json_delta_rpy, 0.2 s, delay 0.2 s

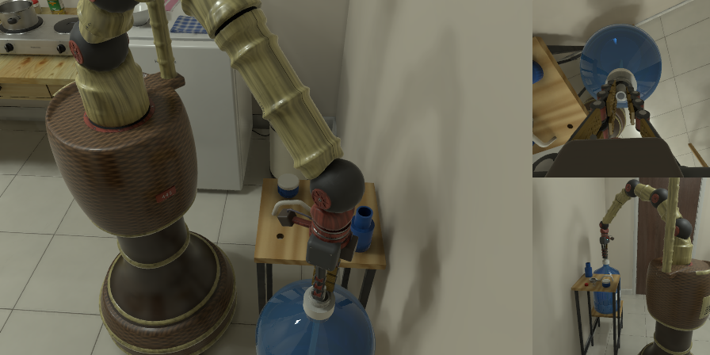R 719 52 119, -1 -1 -100, 41 -91 0, 17. Base. Camera 1001 -329 853, -55 48 -69, 66 75 -1

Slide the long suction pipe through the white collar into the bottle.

{"arm": {"grip": 0.09}}
